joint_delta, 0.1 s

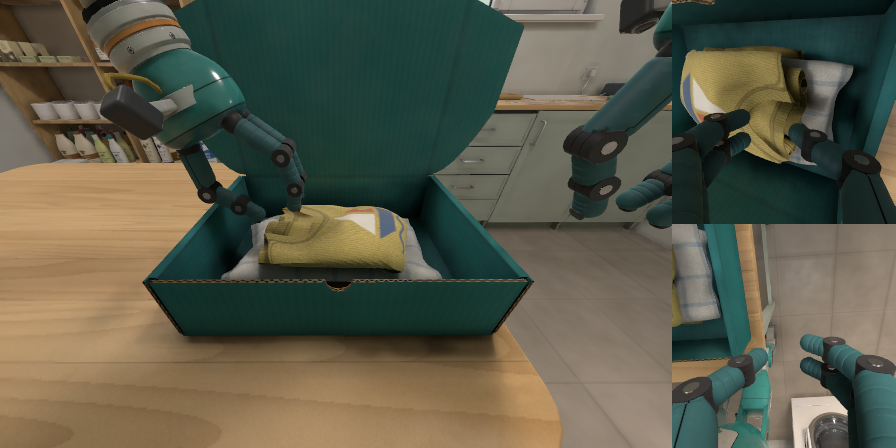R joints 94 79 -79 133 -85 80 -15, 345 -217 138, 1 -1 -100, -1 -100 1, 28, tips 0 -23 145, 12 22 147, -12 22 147. L joints 94 63 -89 114 -80 51 155, 423 84 88, 0 -40 -92, 0 92 -40, 33, tips 0 13 146, 12 -38 147, -12 -38 147. Torso joints 470. Base. Head 0 34. Camera 196 0 218, 82 0 -57, 0 -100 0

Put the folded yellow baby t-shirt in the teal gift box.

R500499500500500500500499t500500500i500500500m500500500 L516509499504513515499503i500497499m500497499 B500500500
